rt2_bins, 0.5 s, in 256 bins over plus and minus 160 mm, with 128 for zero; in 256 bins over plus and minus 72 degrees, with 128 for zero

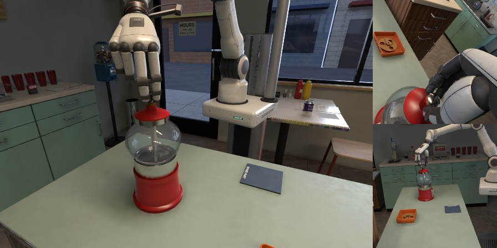R 690 100 330, -1 1 -100, 67 74 0, 24, tips 21 42 177, 35 87 178, 9 89 178, -14 61 80, -31 59 72. Base. Camera 1019 505 450, -70 -61 -38, -65 76 -1

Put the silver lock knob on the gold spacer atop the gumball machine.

0 128 129 127 127 128 77 241 128 141 124 126 120 126 128 124 127 128 125 133 129 126 132 128 128 128
